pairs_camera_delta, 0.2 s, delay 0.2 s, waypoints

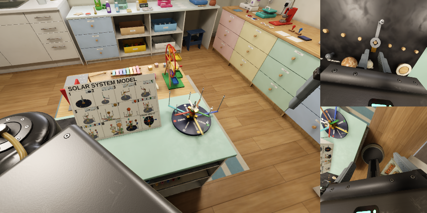R 327 17 269, 0 67 74, 81 44 -39, 110. L -612 219 647, -2 61 80, 97 -18 17, 27. Base. Head 36 48. Camera 683, 0 -67 -74

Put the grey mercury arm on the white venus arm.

R: position x=+0 y=+0 z=-1 | L: position x=+0 y=+4 z=+4 rotation rx=+0.0 ry=+0.5 rz=+0.1 | base forward=+0 left=+0 turn_left=+0.0
